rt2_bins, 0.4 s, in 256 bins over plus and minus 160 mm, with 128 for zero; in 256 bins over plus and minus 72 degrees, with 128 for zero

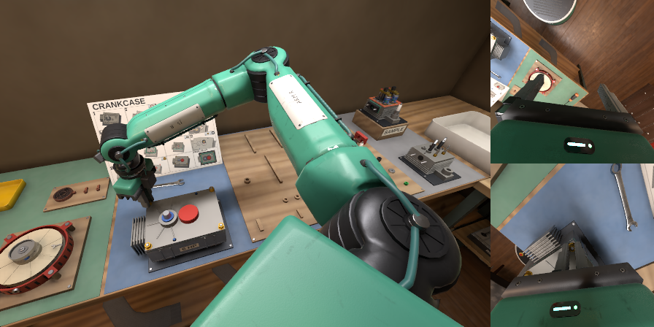R 576 -163 99, 0 0 -100, 54 -84 0, 12. L 465 317 428, 0 0 -100, 0 100 0, 110. Base. Head -49 42. Camera 111 -61 598, 49 -56 -68, -75 -66 0

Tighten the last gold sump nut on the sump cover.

0 128 128 128 127 128 46 255 128 128 128 128 128 128 0 128 128 128 128 128
